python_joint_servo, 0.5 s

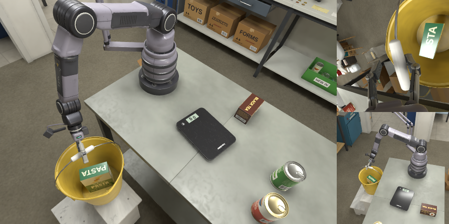R joints 43 65 97 -85 -28 -78, 441 -281 892, 54 13 -83, -67 -53 -52, 46. Camera 768 -26 1609, -60 7 -80, 4 100 6
arm.servo_j([0.746, 1.134, 1.697, -1.485, -0.486, -1.354])
arm.gripper.move(0.046)

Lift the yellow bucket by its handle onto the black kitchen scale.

arm.servo_j([0.758, 1.143, 1.696, -1.481, -0.491, -1.370])
